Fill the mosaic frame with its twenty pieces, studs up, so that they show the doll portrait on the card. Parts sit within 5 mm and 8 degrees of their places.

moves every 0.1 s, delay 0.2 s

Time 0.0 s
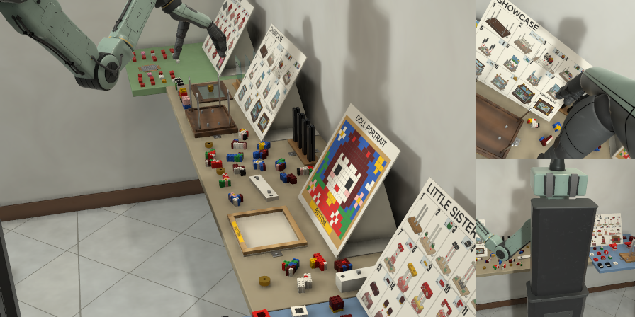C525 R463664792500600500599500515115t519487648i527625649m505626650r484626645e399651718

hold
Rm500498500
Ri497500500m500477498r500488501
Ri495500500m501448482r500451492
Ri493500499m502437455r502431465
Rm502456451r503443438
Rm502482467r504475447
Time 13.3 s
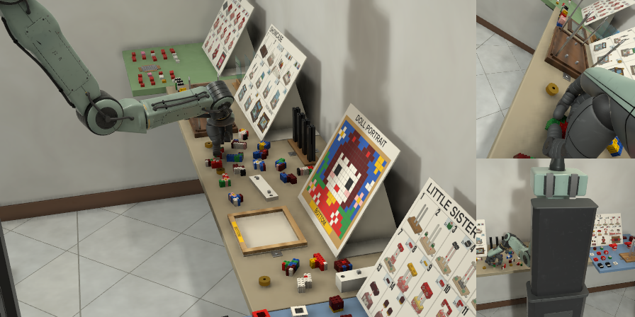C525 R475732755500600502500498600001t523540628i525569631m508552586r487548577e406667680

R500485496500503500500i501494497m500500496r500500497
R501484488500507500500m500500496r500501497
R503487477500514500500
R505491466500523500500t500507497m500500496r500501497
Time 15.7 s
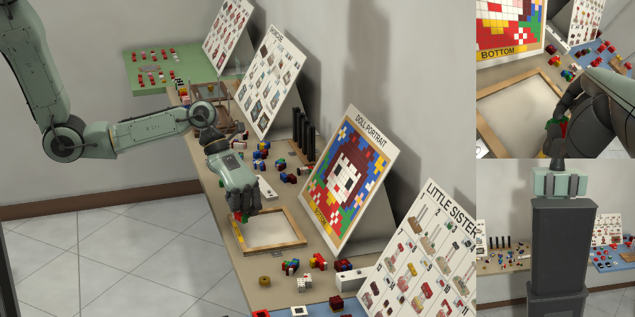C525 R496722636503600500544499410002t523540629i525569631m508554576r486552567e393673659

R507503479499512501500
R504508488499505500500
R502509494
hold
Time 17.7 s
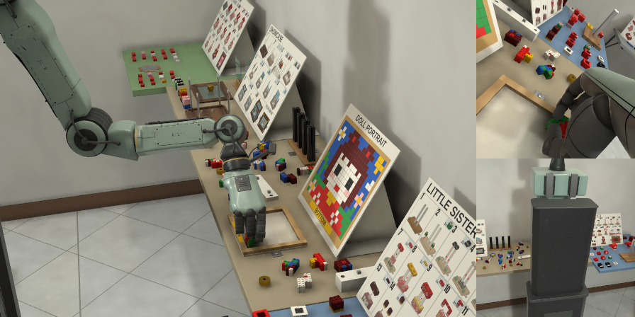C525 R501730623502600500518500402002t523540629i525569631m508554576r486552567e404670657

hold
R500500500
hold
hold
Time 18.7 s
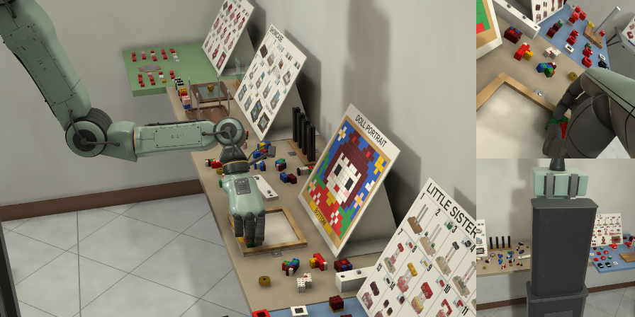C525 R500730623502600501518501402003t523540629i525569631m508554576r486552567e403670656

Rt500496500i499506500m500499505r500498505
Rt500493500i499508500m500498509r500497507
Rt500491500i499510499m500498509r500497508
Rt500492501i499508499m500500507r500499507
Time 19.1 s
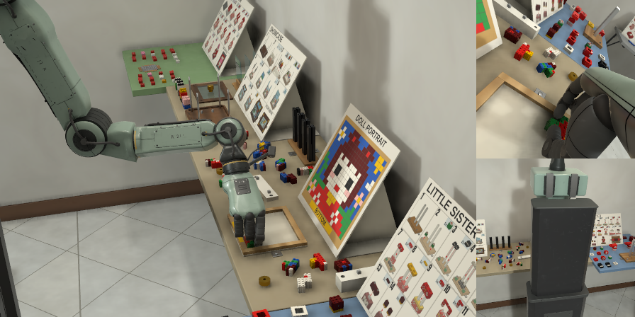C525 R500730623502600501518501402009t523536629i524575631m508553581r487549572e403670656

Rt500496500m500500504
Rm500500503
Rr500500501
R499497502500498500500r500500501
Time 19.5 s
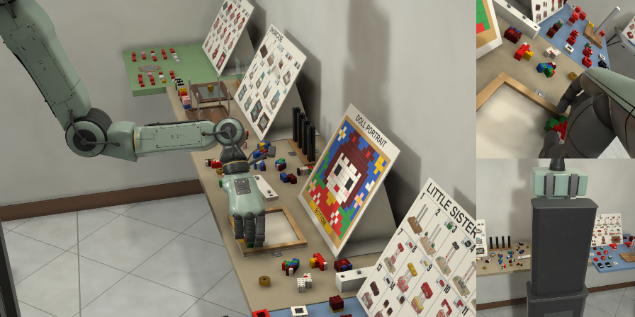C525 R500730623502600501518501402020t523529629i523583630m508552589r487548579e403670656

R498493504500494500500
R495491511499488500500
R491493520499481500500
R487495530500474500500
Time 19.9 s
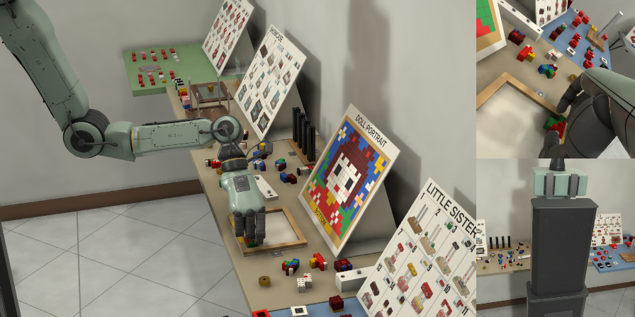C525 R499728625502600501528500404020t523529629i523583630m508552589r487548579e399671657

R484496538500469500500
R482497545500466500500
R481497552501464500500
R480496555501462500500
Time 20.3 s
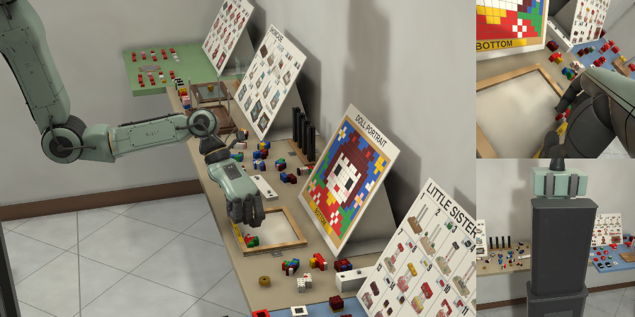C525 R492726645501600500572500431020t523529629i523583630m508552589r487548580e383675659

R481497556500462500500
R482497556501462500500
R483497555501461500500
R485497555501461500500
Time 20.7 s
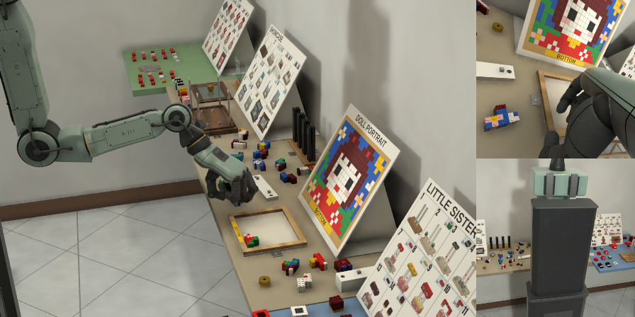C525 R485724666500600500597499475020t523529629i523583630m508552589r487548580e369676659

R486498555502462500500
R487498554502462500500
R488498554502461501500
R489499553502461501500
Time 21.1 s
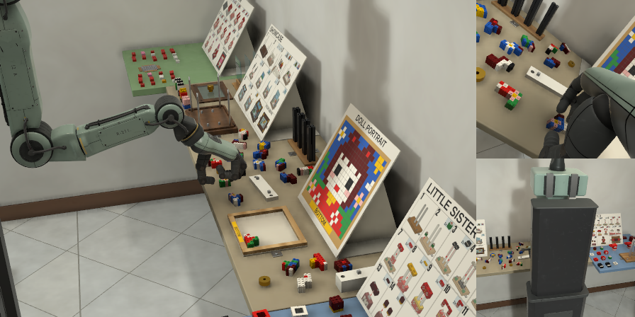C525 R478723693501600500592499540020t523529629i523583630m508552589r487548580e368676658

R492498551502461500500
R493499549501462500500
R494499548501462501500
R495500545502463501500
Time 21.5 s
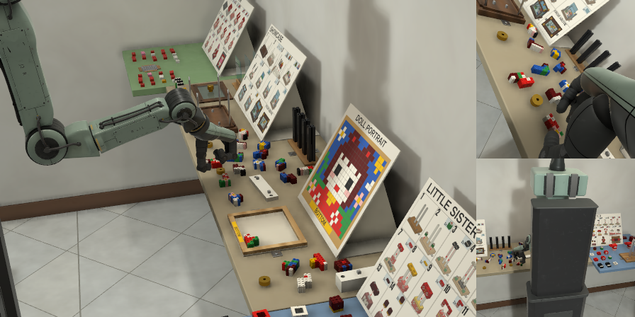C525 R475722716501600500554499584020t523529629i523583630m508552589r487548580e379676662

R497501540502465501500
R499502533501469501500
R499502526501472501500
R499504519501477501500
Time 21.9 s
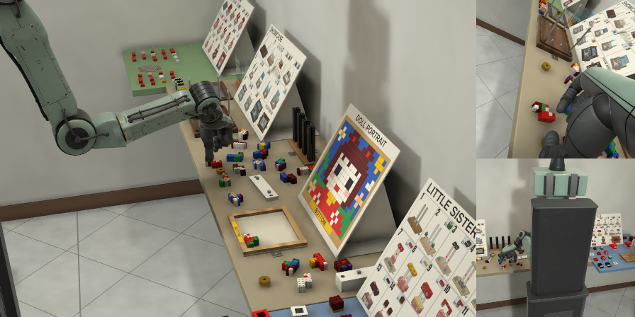C525 R474723731501600501511499599020t523529629i523583630m508552589r487548580e395672669

R500506512501484501500
R500506506501490501500
R500503502
hold
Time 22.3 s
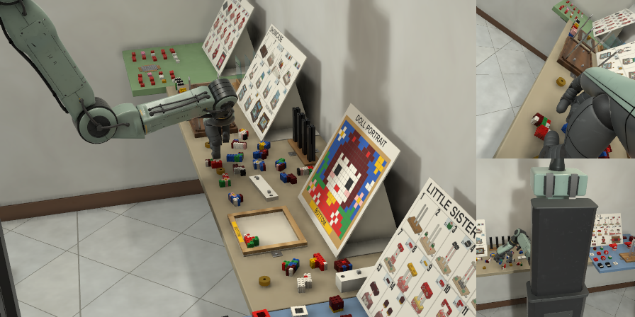C525 R474725737500600502483498599020t523529629i523583630m508552589r487548580e405668674

hold
R499506500500500500500
R498512500
R498513500
